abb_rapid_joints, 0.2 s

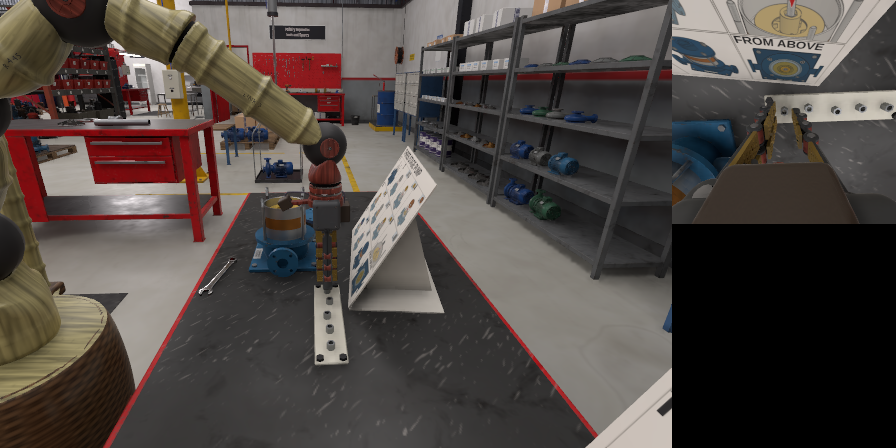R joints -8 11 31 83 0 53 11, 619 81 45, 1 0 -100, -6 -100 0, 25. Torso joints 48. Camera 552 -614 435, 11 93 -36, 99 -12 1
MoveAbsJ [-7.8,11.5,31.1,83.3,-0.2,53.0,11.3], vmax, fine, tool0;
g_MoveTo 25.2;
Set_torso [48.0];

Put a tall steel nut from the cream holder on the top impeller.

MoveAbsJ [-7.8,11.9,31.7,83.5,-0.2,51.7,11.1], vmax, fine, tool0;
g_MoveTo 9.2;
